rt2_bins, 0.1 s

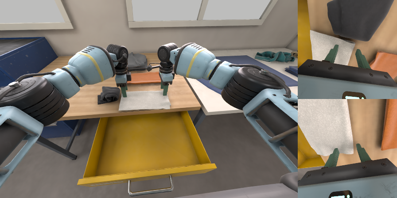R 657 -139 830, -6 0 -100, 100 1 -6, 55. L 665 84 832, -6 1 -100, 100 0 -6, 54. Base. Head -6 46. Camera 225 -8 1210, 69 -7 -72, -10 -99 0

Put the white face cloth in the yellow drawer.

0 128 128 125 128 128 128 127 128 128 126 128 129 130 129 128 128 128 128 128
